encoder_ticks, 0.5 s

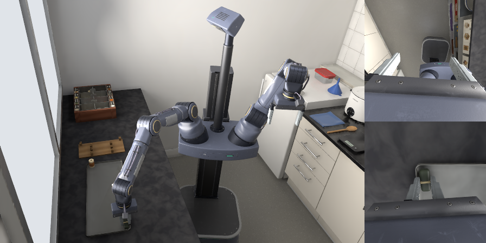R joints 26 66 -1 45 -19 62 -38, 599 -463 26, 0 0 -100, 33 -94 0, 23. L joints -19 15 3 60 -21 111 15, 428 209 516, 0 0 -100, 0 -100 0, 110. Torso joints 563. Base. Camera 1559 -241 1248, -83 1 -56, -2 100 5
2344,2794,2032,2558,1834,2750,1615,23,1836,2221,2083,2736,1812,3308,2222,110,563,0,0,2048

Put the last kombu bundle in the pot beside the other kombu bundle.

2330,2720,2032,2594,1838,2790,1619,21,1836,2220,2083,2736,1811,3308,2222,110,563,0,0,2048
